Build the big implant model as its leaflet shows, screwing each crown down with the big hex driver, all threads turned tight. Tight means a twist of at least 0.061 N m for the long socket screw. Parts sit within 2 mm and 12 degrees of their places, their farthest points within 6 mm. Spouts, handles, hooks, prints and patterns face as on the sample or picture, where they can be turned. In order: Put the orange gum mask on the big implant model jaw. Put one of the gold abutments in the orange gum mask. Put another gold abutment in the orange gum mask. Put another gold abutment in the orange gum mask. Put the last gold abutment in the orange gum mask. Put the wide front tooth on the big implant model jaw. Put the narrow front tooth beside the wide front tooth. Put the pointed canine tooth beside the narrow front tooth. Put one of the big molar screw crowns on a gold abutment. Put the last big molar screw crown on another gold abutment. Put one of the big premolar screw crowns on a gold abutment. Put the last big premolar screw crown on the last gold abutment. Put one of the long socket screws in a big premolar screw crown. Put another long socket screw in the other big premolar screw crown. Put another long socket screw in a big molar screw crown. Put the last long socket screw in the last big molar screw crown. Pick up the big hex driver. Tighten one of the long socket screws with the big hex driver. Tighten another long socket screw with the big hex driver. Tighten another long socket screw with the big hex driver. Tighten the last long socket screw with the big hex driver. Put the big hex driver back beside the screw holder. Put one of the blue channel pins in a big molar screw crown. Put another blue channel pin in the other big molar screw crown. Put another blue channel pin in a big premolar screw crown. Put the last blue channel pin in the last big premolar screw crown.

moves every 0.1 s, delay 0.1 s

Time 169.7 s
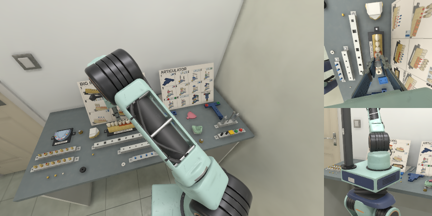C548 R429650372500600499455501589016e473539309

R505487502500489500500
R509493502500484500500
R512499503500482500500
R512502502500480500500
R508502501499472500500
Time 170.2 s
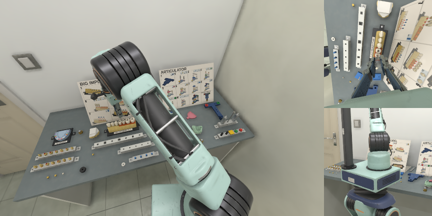C548 R434647373500600499431500572016e477536310

R503501501500462500500
R501500501500454500500
R500500500500450500500
R499500500500448500500
R499500499499447501500
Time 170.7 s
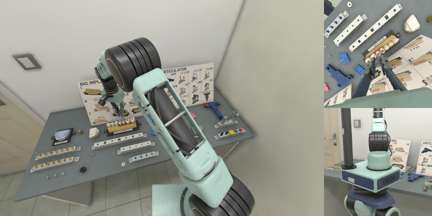C548 R435647374500600500400500495016e483535314

R500500500499447501500
R501500500500446501500
R500500500500447500500
R500500500500448500500
R500500500500447500500
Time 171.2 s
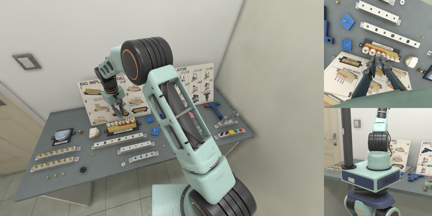C548 R435647373500600499450499413016e489536320

R500500500500447501500
R500500500500447501500
R500500500500447501500
R500500500500447500500
R500500499500449500500
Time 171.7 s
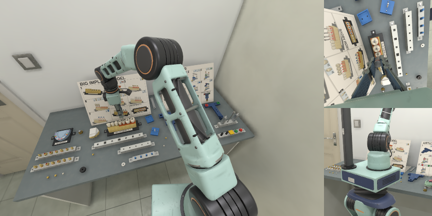C548 R435647374500600499546499411016e496538325

R500500500500457500500
R500500500500467501500
R499500500500482501500
R500500500
hold
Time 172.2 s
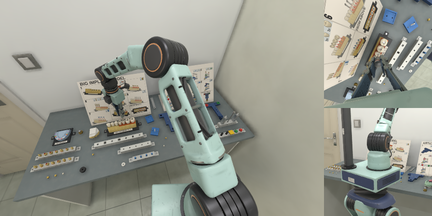C548 R435647374499600499583500444016e499539327

hold
R500502499500499499500
R499505499500498500500
R499507499500498500500
R499506500500498500500
R499505500
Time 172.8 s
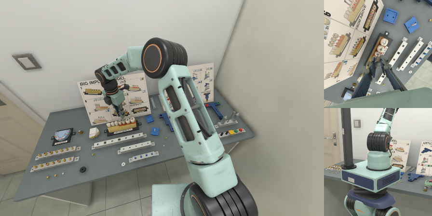C548 R435650373500600499584500446016e498541328

R500505500
hold
hold
hold
R500501500500513500500
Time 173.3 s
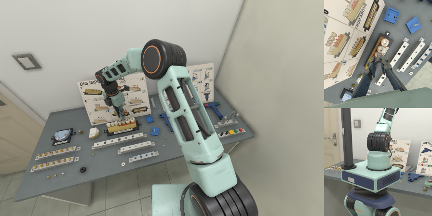C548 R434651373500600500584500446016e498541328

R500501500500527500500
R499501500500540500500
R499501500499549499500
R499501501499553499500
R500501501500554500500
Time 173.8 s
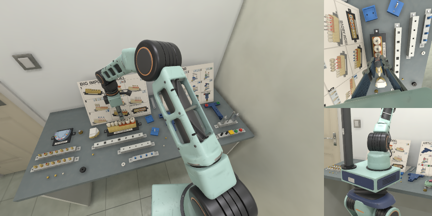C548 R434651374500600499524499403016e493539325

R500501500501554500500
R500501501500554499500
R500501501500554499500
R500501501500554500500
R501501501500554500500
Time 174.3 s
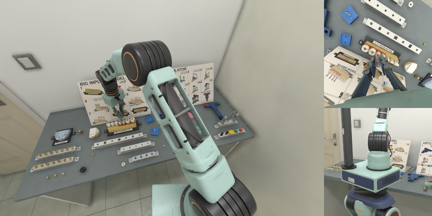C548 R434651374500600499430499429016e487538319

R501501501500555499500
R501501500500554499500
R501501500501554499500
R501501500501554499500
R501501500500554499500
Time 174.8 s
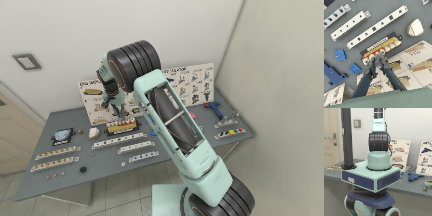C548 R435651374500600499403500523016e480537314

R501501500500554500500
R501501499500554500500
R500501499500554499500
R500501499500554499500
R500501499500555499500
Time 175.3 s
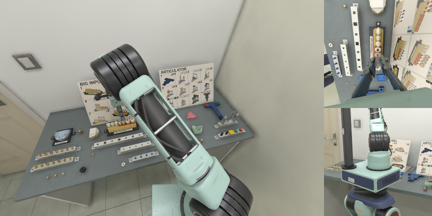C548 R435651374499600499468501595016e474538309

R500501499500553499500
R500501499500544499500
R500500499500533499500
R500499500500516500500
R500497500500502500500
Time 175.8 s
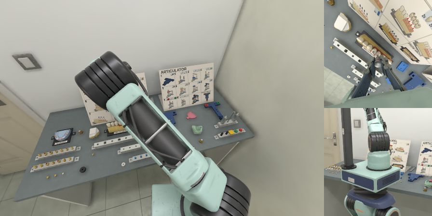C548 R435651373500600499537501593016e469540305

R500496500500496500500
R500495500500493500500
R500498500500485500500e501499500
R500499501500474500500
R500500501500461500500
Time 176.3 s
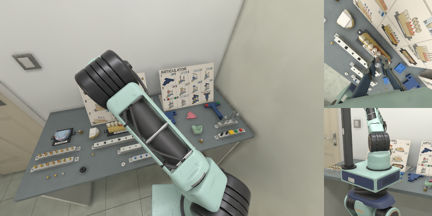C548 R435650373500600499514501599016e470539305

R500499501500451500500
R500499501500447500500
R500500500500447500500
R500500500499447500500
R500500500499447501500
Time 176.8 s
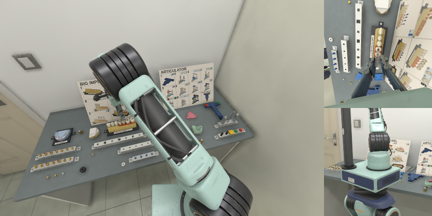C548 R435650374500600500426501568016e477537310

R499500501500447501500
R500500501500446500500
R499499500500446500500
R499500500500446500500
R500500500500446501500
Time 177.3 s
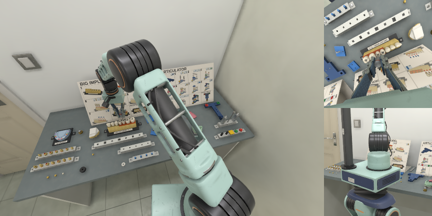C548 R434650374500600500404500474016e483537316

R500500500500447500500
R499499500500447500500
R499500499500446500500
R500500499499447500500
R500500499499447500500
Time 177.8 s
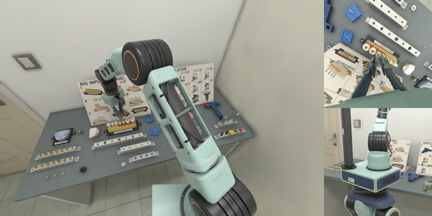C548 R434650374500600499471500404016e489537321

R500500500500446501500
R500500499500447501500
R501500499500447500500
R500500500500447500500
R500500500500446501500
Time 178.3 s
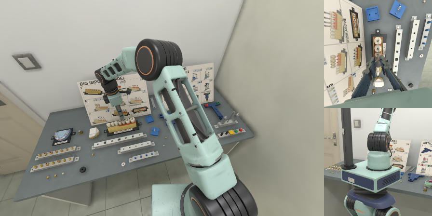C548 R434650374500600499565499424016e496540326

R501500499500446501500
R501500499500446500500
R500500500500448500500
R500500500500456500500
R501500500500467501500
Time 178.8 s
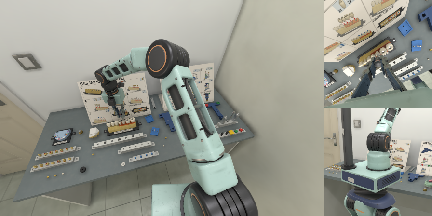C548 R435650373500600499600500509016e502543331

R501500500500482501500
R500500500
hold
hold
R500501499500500499500
